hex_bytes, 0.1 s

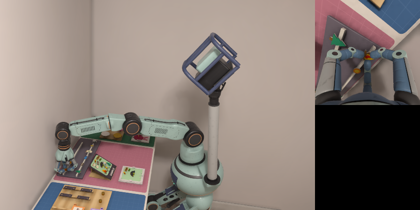R -396 984 1119, 1 100 0, -100 1 4, 16, tips 0 -17 132, 13 8 133, -14 8 132. Base. Camera 1004, 5 43 90, 99 -11 0

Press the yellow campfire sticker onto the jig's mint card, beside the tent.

8028017F1800800800FE1800800800800800800800800800800800800
